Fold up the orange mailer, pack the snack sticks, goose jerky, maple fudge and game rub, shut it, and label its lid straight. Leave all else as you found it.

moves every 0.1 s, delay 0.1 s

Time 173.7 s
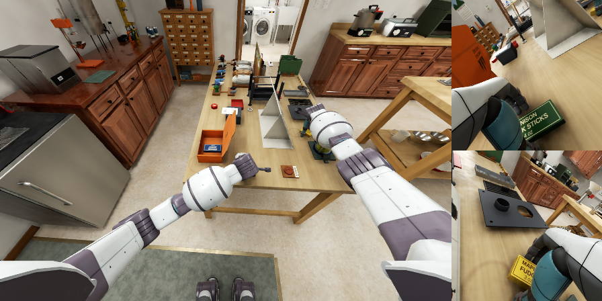C550 R640677444500600500575500566067t521515653i529602654m506602654e610599313 L525678361500600500508500400069t521486653i530397655m506397655e427643280 E500550

Ri500495500m500495500 Lt500496500i500505500m500505500
Rt500504500i500495500m500495500 Lt500496500i500505500m500505500
Rm500495500 Li500505500m500505500
Rt500504500i500495500m500495500 Lt500496500i500505500m500505500
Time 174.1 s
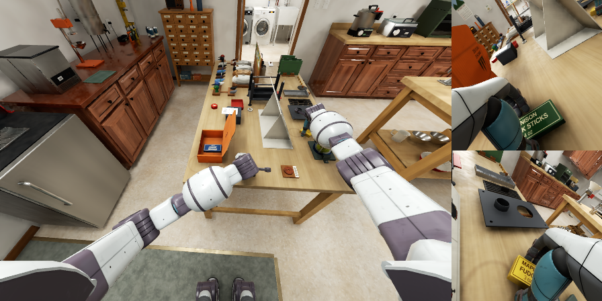C550 R640676444500600500575500566057t521520653i529597655m506596654e610599313 L525678361500600500508500400057t521481653i530403655m506404655e427643280 E500550

Rt500504500i501495500m500495500 Li500506500m500505500
Rt500504500i501495500m500495500 Lt500501500i500506500m500505500
Rt500505500i500495500m500495500 Li500506500m500501500
Rt500505500i500495500m500499500 Lt500497500i500501500
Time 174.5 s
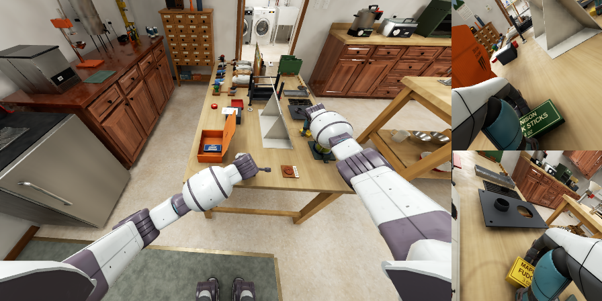C550 R640676444500600500575500566049t521522654i530593655m506590655e610599313 L525678361500600500508500400051t521480653i530409655m506409655e427643280 E500550

Rt501500500i500495500 Lt501490499i500502499m500502499
Rt501502500i500499500m500499500 Lt501486499i500504499m500503499
Rt501507499i500497499m500496499 Li500507499
Rt501512498i500494499 Lt500488499i500509499m500505499
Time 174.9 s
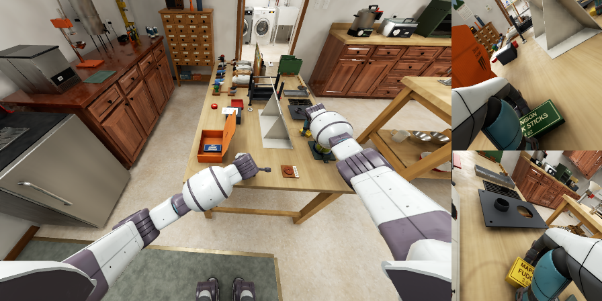C550 R640676444500600500575500566048t521522654i530591655m506590655e610599313 L525678361500600500508500400048t522477653i530409655m506409655e427643280 E500550

Rt501514498i500492499m500495499
Lm500506499
Ri500492499m500495499 Lt501488498
hold
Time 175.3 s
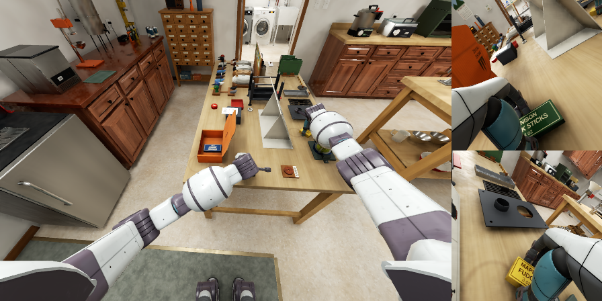C550 R640676444500600500575500566044t521525653i530590655m505589655e610599313 L525678361500600500508500400047t521477653i530410655m506410655e427643280 E500550

Rt500513498
hold
R500500500 L500499500
R500491500e506496498 L500489500
R500479500e512494496 L500476500
R500461501e517490494 L501459501e501491514
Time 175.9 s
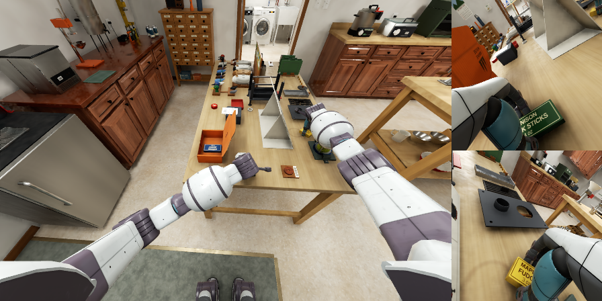C550 R640673444500600500575500566044t521525653i530589655m505589655e613598312 L525673361500600500508500400047t522477653i530410655m506410655e427642280 E500550

R500452500 L501448499e504489518
R500442500 L500439499e507487523
R497438499 L499435499e509486524
R486442491 L494434497e507485524
